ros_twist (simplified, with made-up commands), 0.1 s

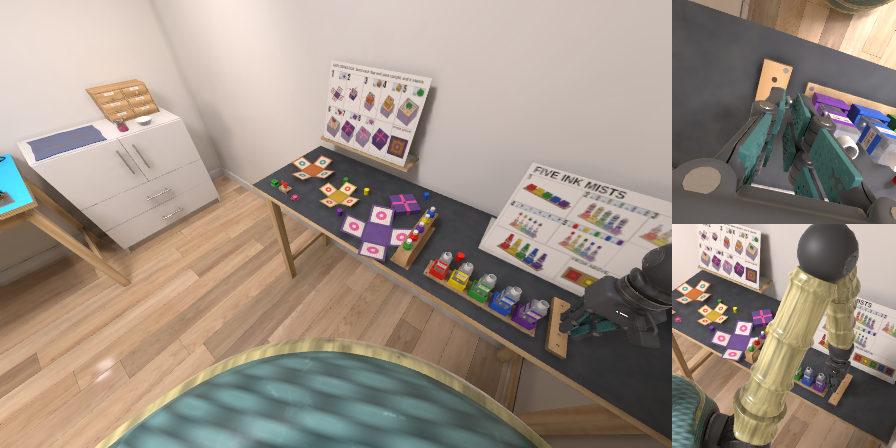R 423 -478 92, 1 0 -100, 45 89 0, 10. Camera 128 16 623, 67 14 -73, 21 -98 0

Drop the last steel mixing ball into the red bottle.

twist: {linear: {x: 0.086, y: 0.156, z: 0.131}, angular: {x: 0.00, y: 0.00, z: 0.00}}
gripper: {position: 0.000}
